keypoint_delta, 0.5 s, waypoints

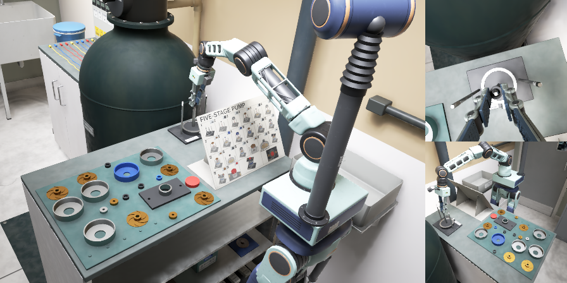R -15 802 1559, -16 97 18, 76 0 65, 22. Base. Camera 974, 5 55 84, 100 -8 0

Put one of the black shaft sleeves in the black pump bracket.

R499587500508500506493500493 B500500500
